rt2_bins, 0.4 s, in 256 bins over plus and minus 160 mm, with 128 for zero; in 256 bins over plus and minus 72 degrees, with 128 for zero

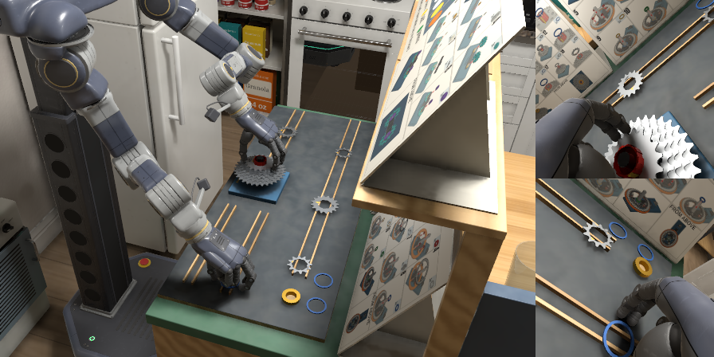R 483 -341 28, 1 0 -100, 100 0 1, 49, tips 15 15 124, 24 79 125, 6 78 125, -10 40 66, -21 39 60. L 438 7 91, 2 3 -100, -100 4 -2, 71, tips 15 -1 124, 24 -87 125, 6 -87 125, -10 -43 56, -22 -42 51. Base. Camera 780 -1077 899, -23 76 -61, 95 30 3

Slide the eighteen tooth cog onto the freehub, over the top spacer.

0 128 128 128 128 128 128 162 128 131 128 128 124 128 128 124 128 128 128 128 128 128 128 128 128 128 128 128 128 48 128 136 128 128 122 128 128 121 128 128 128 128 128 128 128 128 128 128
